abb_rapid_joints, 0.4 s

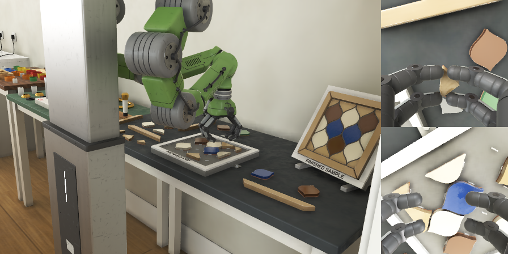R joints -17 -51 70 93 122 146 -16, 326 -122 61, 0 0 -100, -90 43 0, 47, tips 19 -32 131, 18 31 131, -18 32 131, -18 -32 131. L joints -14 -9 72 42 132 131 -47, 510 88 60, 0 0 -100, 97 -24 0, 3, tips 18 10 130, 18 -9 130, -18 -10 131, -18 10 131. Torso joints 748. Base. Camera -559 -920 463, 65 70 -29, 74 -68 3
T_ROB_R: MoveAbsJ [-17.1,-51.2,70.5,92.8,121.7,145.8,-15.9], vmax, fine, tool0;
T_ROB_R: g_MoveTo 46.8;
T_ROB_R: Set_thumb [18.7,-31.7,130.5];
T_ROB_R: Set_index [18.4,31.1,130.8];
T_ROB_R: Set_middle [-18.4,31.6,130.8];
T_ROB_R: Set_ring [-18.4,-31.9,130.7];
T_ROB_L: MoveAbsJ [-14.4,-9.4,71.8,41.9,131.9,131.4,-47.5], vmax, fine, tool0;
T_ROB_L: g_MoveTo 3.0;
T_ROB_L: Set_thumb [18.4,10.0,130.4];
T_ROB_L: Set_index [18.4,-9.0,130.1];
T_ROB_L: Set_middle [-18.4,-9.9,130.8];
T_ROB_L: Set_ring [-18.4,10.1,130.7];
Set_torso [747.7];
Set_base [0.0,0.0,0.0];

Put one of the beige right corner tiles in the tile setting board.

T_ROB_R: MoveAbsJ [-14.2,-47.6,68.6,92.1,119.8,148.2,-6.8], vmax, fine, tool0;
T_ROB_R: Set_thumb [18.7,-31.5,130.5];
T_ROB_R: Set_index [18.4,31.3,130.7];
T_ROB_R: Set_middle [-18.4,31.0,130.8];
T_ROB_R: Set_ring [-18.4,-32.5,130.6];
T_ROB_L: g_MoveTo 0.0;
T_ROB_L: Set_thumb [18.3,5.7,127.5];
T_ROB_L: Set_index [18.4,-2.2,126.4];
T_ROB_L: Set_middle [-18.4,-1.9,126.7];
T_ROB_L: Set_ring [-18.4,2.0,126.5];
Set_base [0.1,0.0,0.0];
